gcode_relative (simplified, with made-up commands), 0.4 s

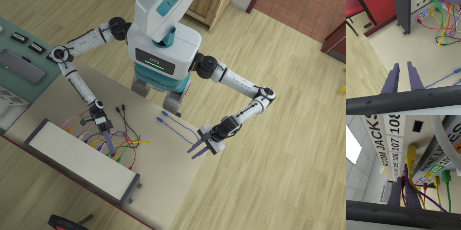R 584 -10 966, 67 74 0, 0 0 -100, 12. L 446 345 1029, 43 -27 -86, -54 -84 0, 24. Base. Camera 760 218 2099, -39 -3 -92, -39 91 13

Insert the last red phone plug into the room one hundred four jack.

T1 G91 G1 X8.5 Y-1.6 Z0.2 A0.0 B0.0 C0.0 S0.0
